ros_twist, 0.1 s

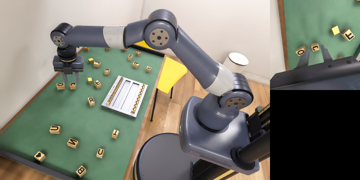R 700 74 55, -1 0 -100, -90 -43 1, 38. Base. Camera 351 536 627, 9 -68 -73, -94 -29 15

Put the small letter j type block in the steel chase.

twist: {linear: {x: 0.001, y: -0.002, z: -0.070}, angular: {x: 0.00, y: 0.00, z: 0.00}}
gripper: {position: 0.038}
cmd_vel: {linear: {x: 0.000, y: 0.000}, angular: {z: 0.00}}
